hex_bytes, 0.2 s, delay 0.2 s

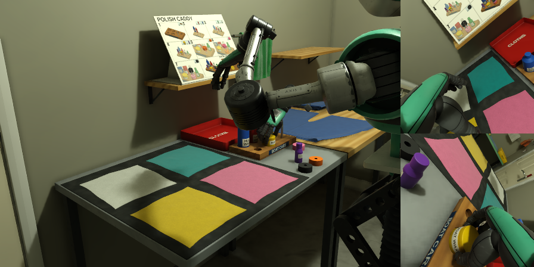R 282 511 1492, -19 97 18, -69 -1 -73, 49, tips 15 13 125, 21 77 125, 4 78 125, -13 71 122, -28 72 109. L 107 229 1217, 0 100 0, 74 0 -67, 96, tips 15 12 123, 21 -106 124, 4 -106 125, -12 -107 122, -28 -104 102. Base. Camera 1365, -1 30 95, 100 3 0

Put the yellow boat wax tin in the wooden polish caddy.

8037FD813800800800A51800800800800800800800800800800800800800800800800800800800800800000800800800800800800800800800800800800800800800800800800
